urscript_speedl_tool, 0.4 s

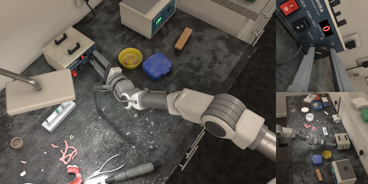R -179 873 661, -59 13 79, 33 -86 39, 29. Camera 921, -2 86 51, 100 2 0

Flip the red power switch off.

speedl(in_tool([0.000, 0.000, 0.000, 0.00, 0.00, -0.01]), a=5)
rq_move(126)
